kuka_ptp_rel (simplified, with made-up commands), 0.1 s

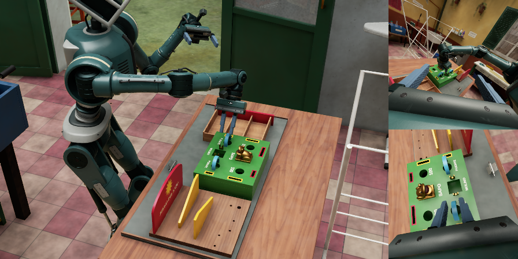R joints 92 2 -112 56 -88 104 158, 524 -117 952, -15 -53 -84, -96 27 0, 27. L joints 16 28 23 119 -73 85 -24, 411 221 1160, 34 -94 -7, -91 -35 23, 110. Torso joints 431. Base. Camera 523 -1678 2034, -7 82 -57, 100 8 0

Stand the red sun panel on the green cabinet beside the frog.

R: PTP_REL {A1 2.44, A2 3.73, A3 -1.55, A4 6.27, A5 1.48, A6 -0.93, A7 1.90}
R: GRIP(31.4)
L: PTP_REL {A1 0.11, A2 0.08, A3 0.05, A4 -0.02, A5 0.08, A6 0.01, A7 0.12}
SET_torso({t1 -1.0})
